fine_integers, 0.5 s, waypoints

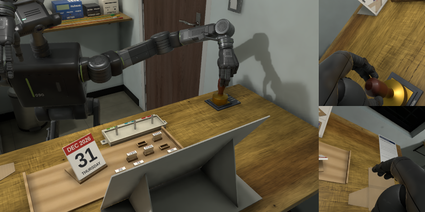R 436 20 1143, 0 0 -100, 100 0 0, 96, tips 15 -12 123, 21 106 124, 4 106 125, -13 107 122, -28 104 102. L 199 746 932, 0 1 -100, -100 7 0, 30, tips 14 -24 124, 24 -70 125, 6 -70 126, -10 -43 56, -22 -42 51. Base. Camera 1247 350 1475, -85 10 -52, 12 99 0
43599,2027,114345,-22207,-22213,53,9600,1496,-1202,12307,2110,10563,12425,395,10632,12533,-1254,10667,12163,-2814,10435,10223,19851,74619,93169,-21407,22906,24,3025,1449,-2449,12433,2402,-6966,12540,646,-6983,12566,-977,-4286,5589,-2198,-4188,5055,0,0,0

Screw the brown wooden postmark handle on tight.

43593,2017,114349,-22205,-22211,27,9600,1492,-1200,12307,2112,10562,12425,393,10631,12533,-1256,10666,12164,-2816,10434,10224,19652,74643,93169,-29243,11377,-9,3965,1446,-1940,12433,2405,-7500,12542,646,-7411,12568,-969,-4107,6160,-2151,-3976,5565,-4,-40,-3
